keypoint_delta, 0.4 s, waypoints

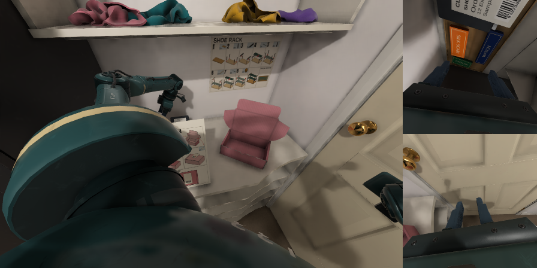R 476 334 133, 74 61 29, 36 0 -93, 30. L -229 429 632, -49 87 -7, 23 5 -97, 86. Base. Head 55 42. Camera 1350, 0 67 74, 100 0 0

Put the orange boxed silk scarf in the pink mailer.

L390550523585531524578527522 B500500500 E499500
